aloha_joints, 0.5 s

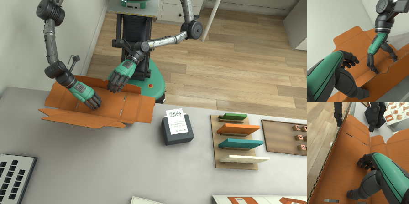R joints 56 31 -52 68 82 -66 -51, 573 -134 868, 1 -3 -100, 32 95 -2, 77, tips 15 1 124, 21 93 125, 4 92 125, -13 93 121, -27 93 108. L joints 23 28 -47 112 -9 -38 53, 516 -20 936, 51 -36 -79, -76 24 -60, 78, tips 15 2 124, 21 -90 126, 4 -91 125, -12 -92 122, -28 -93 108. Torso joints 300. Base. Camera 964 166 1689, -45 1 -89, -9 99 6
[0.410, 0.487, -0.826, 1.955, -0.163, -0.671, 0.924, 0.81, 0.015, 0.002, 0.124, 0.021, -0.090, 0.126, 0.004, -0.091, 0.125, -0.012, -0.092, 0.122, -0.028, -0.093, 0.108, 0.981, 0.548, -0.916, 1.188, 1.425, -1.151, -0.897, 0.80, 0.015, 0.001, 0.124, 0.021, 0.093, 0.125, 0.004, 0.092, 0.125, -0.013, 0.093, 0.121, -0.027, 0.093, 0.108, 0.300, 0.000, 0.000, 0.000]

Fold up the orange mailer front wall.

[0.638, 0.457, -0.894, 1.728, 0.175, -0.686, 0.812, 0.59, 0.015, -0.012, 0.125, 0.021, -0.091, 0.125, 0.004, -0.091, 0.125, -0.012, -0.092, 0.122, -0.028, -0.094, 0.107, 0.992, 0.518, -0.945, 1.136, 1.399, -1.165, -0.896, 0.85, 0.015, 0.001, 0.124, 0.021, 0.093, 0.125, 0.003, 0.099, 0.126, -0.012, 0.093, 0.121, -0.027, 0.094, 0.108, 0.299, 0.000, 0.000, 0.000]
